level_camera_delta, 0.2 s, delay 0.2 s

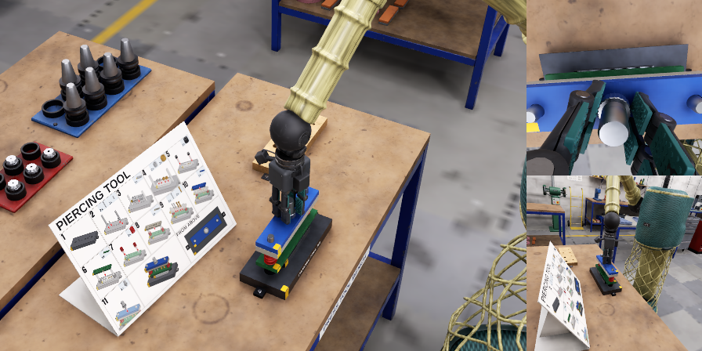R 56 1230 1201, 0 100 -1, 75 0 66, 32. Base. Camera 1387, 0 68 73, 100 0 0

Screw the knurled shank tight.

R500498499501610500468 B500500500
